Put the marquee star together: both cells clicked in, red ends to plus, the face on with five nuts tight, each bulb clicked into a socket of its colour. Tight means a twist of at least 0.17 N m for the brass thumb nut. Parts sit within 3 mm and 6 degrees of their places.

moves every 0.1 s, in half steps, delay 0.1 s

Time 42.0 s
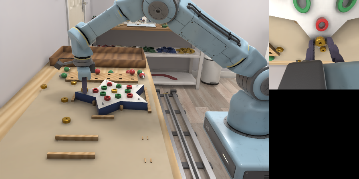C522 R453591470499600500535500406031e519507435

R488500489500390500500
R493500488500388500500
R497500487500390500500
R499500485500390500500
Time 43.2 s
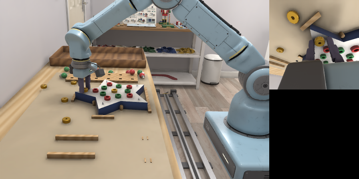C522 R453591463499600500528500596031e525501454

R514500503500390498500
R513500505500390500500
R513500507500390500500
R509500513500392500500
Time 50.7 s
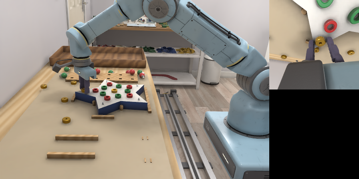C522 R452591469499600500568501427031e519507438

R495500486500392500500
R497500485500390500500
R501500486500392498500
R503500486500388498500
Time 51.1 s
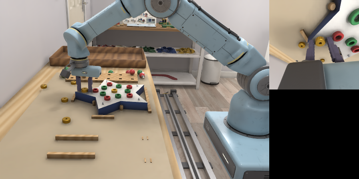C522 R450592467499600500600501500031e521505444

R507500487500390500500
R509500488500390500500
R513500491500390500500
R512500493500390500500
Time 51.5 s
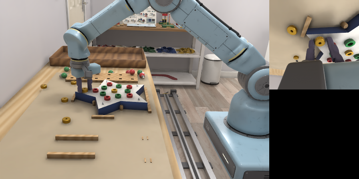C522 R452591464499600500567500574031e523503450

R515500497500390500500
R515500499500390500500
R514500503500390500500
R513500505500392500500
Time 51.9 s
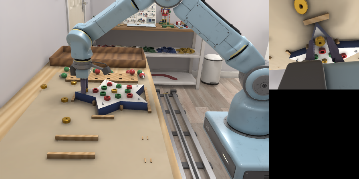C522 R455592463499600500489500599031e526501457

R513500507500390500500
R510500511500390500500
R509500513500388500500
R507502514500392500500
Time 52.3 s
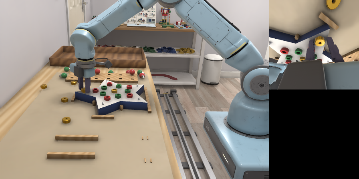C522 R457591465499600500419499559031e528500465

R503500513500394500500
R499500514500396500500
R497500514500396500500e503518540
R495500511500404500500e502522544
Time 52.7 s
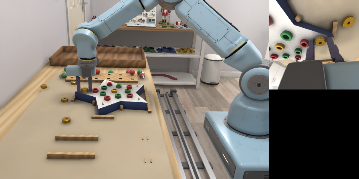C522 R458592468499600500402499483031e530502472

R490500506500418500500e499524539
R491500502500442500469e496520524
R496500501500472500500
R500500500
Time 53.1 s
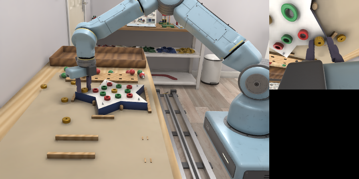C522 R456592469499600500429500430029e530507480

hold
hold
hold
hold
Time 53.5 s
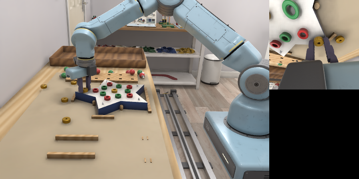C522 R456592469499600500432500427023e530507480

hold
R502500499500528500500
R505500495500560500500
R504500493500582500500e496480464
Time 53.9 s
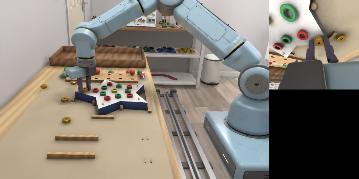C522 R457592469499600500422500438023e530507480

R504500491500598500500e496478456
R502500490500606500500
R500500490500606500500
R497500489500606500500
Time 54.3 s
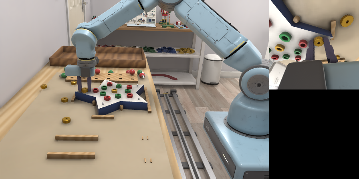C522 R457592467500600500400500506023e529503472

R495500488500608500500
R492500490500608500500
R492500492500610500500
R489500493500612500500
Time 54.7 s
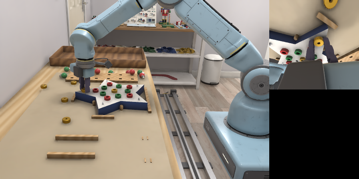C522 R456592465499600500437500578023e528501464

R488500497500608500500
R488500499500610500500
R487500501500610500500
R489500503500610500500
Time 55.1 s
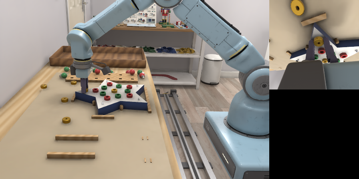C522 R454592464499600500515500599023e525501456

R489500503500608500500
R490500506500610500500
R492500508500610500500
R496500509500610500500
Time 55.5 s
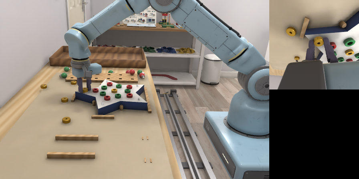C522 R452592465499600500583501556023e523503449

R497500512500612500500
R500500510500610500500
R502500511500610500500e493508478
R504500509500610500500
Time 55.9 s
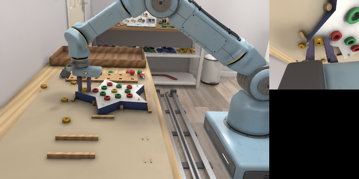C522 R451592467499600500597500475023e521505442

R506500510500610500500
R509500506500610500500
R509500504500610500500
R512500503500608500500
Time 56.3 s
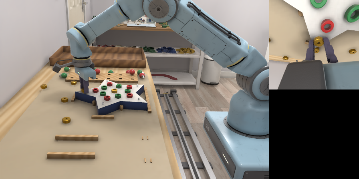C522 R453592469500600500547500412023e519507436

R512500503500610500500
R510500500500596500500
R508500500500576500500
R507500498500558500500
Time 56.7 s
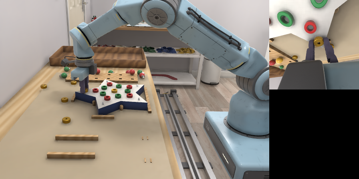C522 R455592469499600499474499403023e518510428

R505500497500542500500
R502500499500528500500
R500500498500516500500
R500500498500508500500
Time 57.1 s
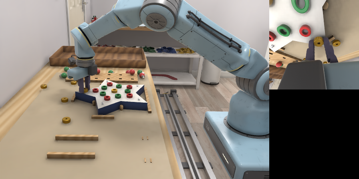C522 R456592469499600500449499414023e518512425

R500500498500506500500
R500500498500506500500
R500500498500508500500
hold
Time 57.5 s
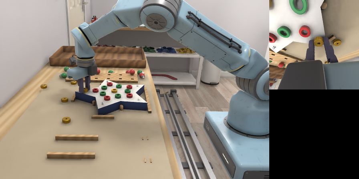C522 R456592469499600500446499416023e518512424

hold
R500500500500502500510
R500500500500502500508
hold
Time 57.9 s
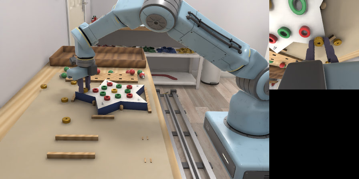C522 R456592469499600500444500417028e518512424

hold
R500498500
R501490502
R503476503
R501456502
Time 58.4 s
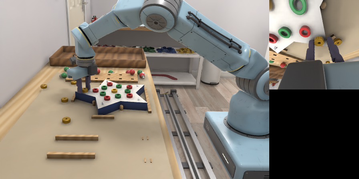C522 R456591469499600500444500417031e518512424

R495446505501498502500
R481454512503496505500
R459474523507492512503
R434490535512486519500
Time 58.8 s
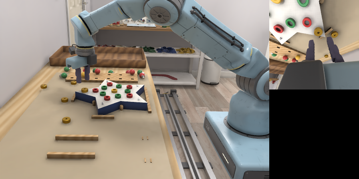C522 R454581471497600501445499416031e520508425

R415496545514482526500
R400500554517480533500
R396502555516478537500
R394506557516476537500
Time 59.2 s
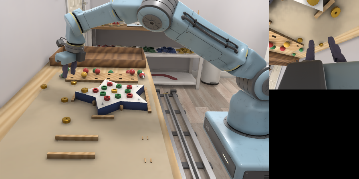C522 R437579480478597510456499410034e515514432

R396518557514478536500
R406542549510480533500
R424554541507484529500
R448548527505488520500
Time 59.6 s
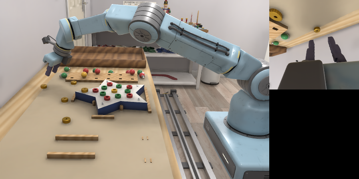C522 R415584491453587513471499404034e509526444

R472530514503494513500
R488514505
R497504503
hold
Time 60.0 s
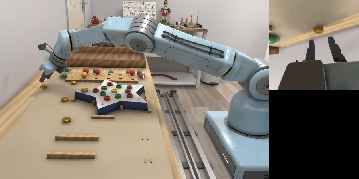C522 R408591495444582513476499403034e507534450

hold
R498506500
R498512500
R494522501500498500500
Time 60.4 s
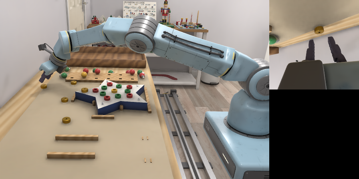C522 R408592495444582513476499403034e507534450

R491528502
R491530502
R494522501
R495514497
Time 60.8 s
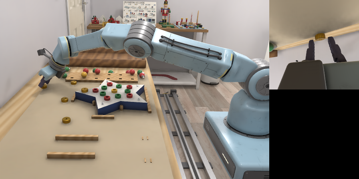C522 R406597496444582512477499403034e506539452

R496508493500500500466
hold
hold
hold
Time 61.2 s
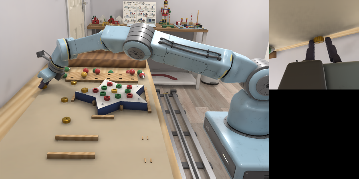C522 R405599495444582512477499403024e505540452

hold
hold
hold
hold
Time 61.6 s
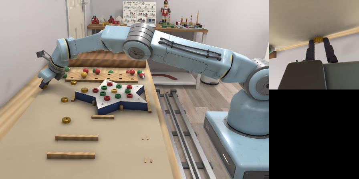C522 R405599495444582512477499403023e505540452

R502488499500498500500
R508472500500494500500
R524452502500478500500
R542444504500460500500
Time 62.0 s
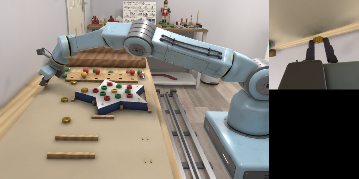C522 R407595494443582510482499402023e506538452

R557456501498446500500
R562478499498438500500
R564490499500436500500
R572494499500430500500
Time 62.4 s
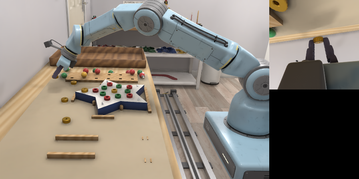C522 R419587495443581487522499402023e514521460

R581498497499422498500
R589500497499416498500
R598502495500408500500
R604502496500404500500
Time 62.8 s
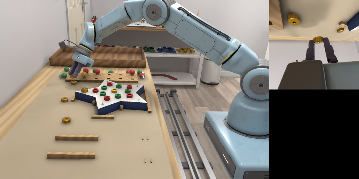C522 R437586494460582458573500431023e521516474

R610502496499402498500
R606500495499404498500
R602500496500410498500
R585500498500426498500
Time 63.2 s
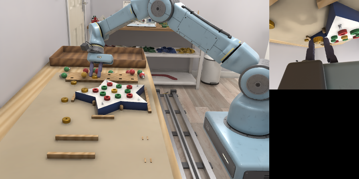C522 R460586493497582443600501496023e526515483

R558500500499450498500
R533502500499472498500
R515502499500488498500
hold
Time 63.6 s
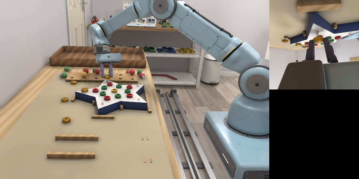C522 R470586493516582444596500528023e528513485

hold
hold
R500504502
R500508502
R500512502
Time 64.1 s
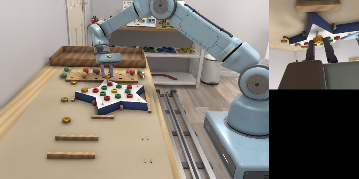C522 R470587493517582445596500528023e528513485

R500512500
R500514500
R500514500
R500512500
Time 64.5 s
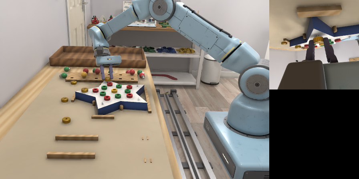C522 R470589493517582445596500528023e527515485

R500508500
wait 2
R500504500
R500502500500500500510
R500502500500500500508
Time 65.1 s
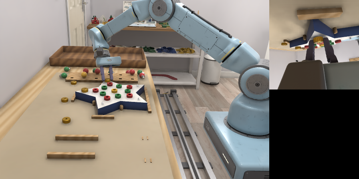C522 R470590493516582445596500528023e527515485

hold
hold
R502500500502500500500
R498502500510500502500
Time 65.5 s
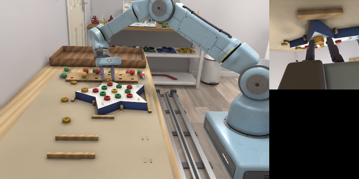C522 R470590493516582445596500528031e527515485

R494504501519500505500
R494504501538500511500
R498502501553498517500
R498498500559494520500
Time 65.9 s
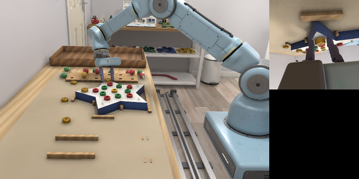C522 R469591493512590458596500528031e527510479

R500500500555486519500
R501498496539464516500
R503498495522438511500
R506500493509416506500
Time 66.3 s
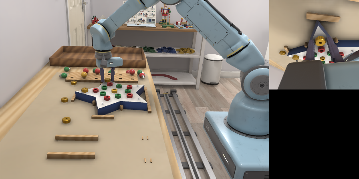C522 R469591493501600495591501541031e531497464

R510500492504404501500
R512502493502396500500e521492534
R514500493500396500500
R513498499500398500500
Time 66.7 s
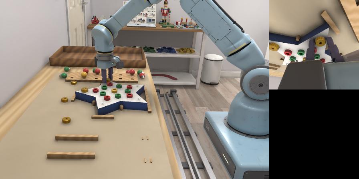C522 R471591491499600500543500590031e535495468

R513500499500394500500
R514500503500396500500
R513500505500396500500
R511500507500396500500
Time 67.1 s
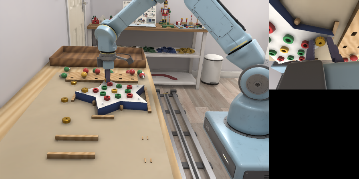C522 R474591491499600500467500594031e539494475

R510500511500396500500
R509500513500394500500
R505502512500396500500
R503500513500396500500
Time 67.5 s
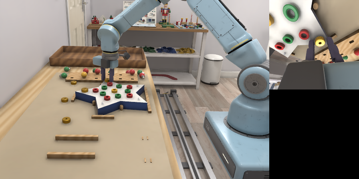C522 R476591493499600500409499542031e543495483

R501500515500398500500
R499500514500404500500
R496500509500414500500
R493500504500438500500
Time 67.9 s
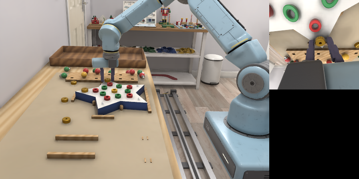C522 R477591496499600500405500468031e546497490

R492500500500462500469
R494502499498482500500
hold
R500500500500500500500
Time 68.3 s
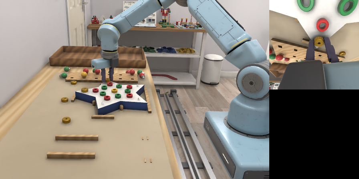C522 R475591497499600500421500438024e546499493

hold
hold
hold
hold
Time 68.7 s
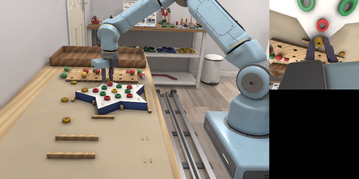C522 R475591497499600500421500438023e546499493

R500500498500528500500
R503502495500560500500e497492489
R502502492500584500500
R502502490500598500500
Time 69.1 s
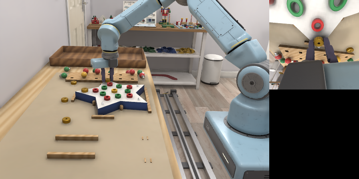C522 R476591496499600500406499465023e545498491

R500502490500606500500
R498502489500608500500
R496502491500610500500
R494502490500612500500
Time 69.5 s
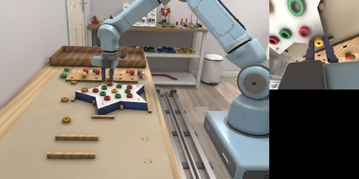C522 R476591493499600500409499542023e543495484

R494502492500614498500
R491502494500612500500
R491502496500614500500
R490502498500612498500
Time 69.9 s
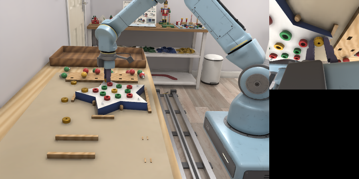C522 R474591492499600500471500596023e539494476

R489502502500614498500e482506471
R491502504500612500500
R490502506500614500500
R492502506500614500500
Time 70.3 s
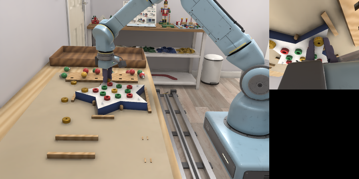C522 R471591492499600500553500585023e535495469

R494502509500614500500
R496502509500612500500
R498502510500614500500
R500502510500614500500
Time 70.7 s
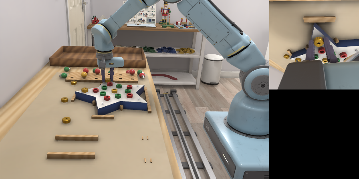C522 R470591494500600500599500516023e531496462

R502502511500614500500
R504502509500614500500
R506502508500612500500
R507502506500612500500
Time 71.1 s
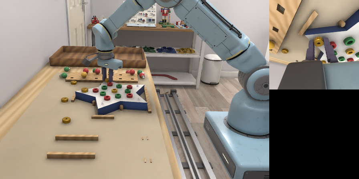C522 R471591497500600500576500435023e527499455

R509502504500612500500
R510502502500612500500e487510468
R510502500500614500500
R511502498502614500500
